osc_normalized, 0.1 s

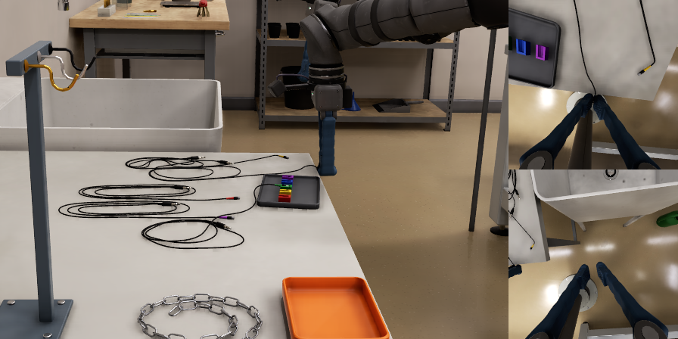R 579 -330 948, 18 0 -98, 1 -100 0, 15. L 586 -48 824, -5 1 -100, -10 -100 0, 2. Camera 876 1293 1231, -11 -95 -29, -99 11 2

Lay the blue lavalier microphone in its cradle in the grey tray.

[0.000, 0.000, 0.000, 0.000, 0.000, 0.000, 0.76, 0.070, 0.000, 0.054, -0.004, -0.079, -0.014, 1.00]
